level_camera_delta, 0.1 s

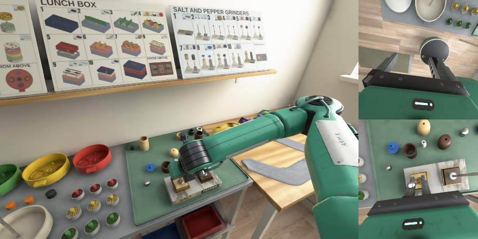R 4 469 392, -18 87 46, 93 -1 38, 16. L -459 231 28, 0 100 0, 93 0 37, 110. Base. Head -22 30. Camera 567, 0 50 86, 100 0 0

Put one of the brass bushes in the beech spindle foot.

R500511500500500500484 L500500500500500500500 B500500500 E500500
